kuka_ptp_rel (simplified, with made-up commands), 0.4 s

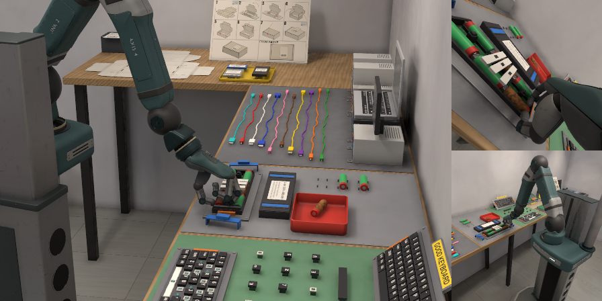R joints 89 27 135 -23 -14, 70 -453 13, -14 -8 -99, 20 -98 5, 5, tips 17 33 106, 18 61 107, 7 44 64. Torso joints 624. Base. Camera -1256 -999 681, 87 35 -35, 37 -93 0

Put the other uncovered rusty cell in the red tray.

PTP_REL {A1 0.10, A2 -3.00, A3 0.74, A4 2.14, A5 -0.05}
GRIP(0.0)
SET_middle({middle_x 0.0, middle_y 1.0, middle_z -0.4})
